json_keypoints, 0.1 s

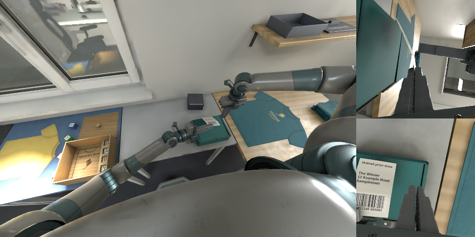R 460 -408 140, 2 0 -100, -5 -100 0, 4. L 410 -298 140, 14 -98 -16, 27 -12 96, 0. Base. Head -15 56. Camera 121 -22 747, 54 -14 -83, -26 -97 0
{"right": {"points": [457.5, -408.1, 259.7, 461.0, -396.0, 139.8, 459.8, -419.6, 139.7]}, "left": {"points": [392.7, -180.4, 159.7, 412.9, -298.8, 150.0, 407.4, -296.4, 130.8]}, "base": [0.0, 0.0, 0.000], "head": [-0.264, 0.978]}

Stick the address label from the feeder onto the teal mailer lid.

{"right": {"points": [467.6, -367.9, 245.6, 471.0, -354.3, 125.7, 469.7, -381.0, 125.6]}, "left": {"points": [374.2, -179.4, 131.7, 395.7, -297.6, 123.8, 389.7, -295.7, 104.4]}, "base": [0.0, 0.1, 0.000]}
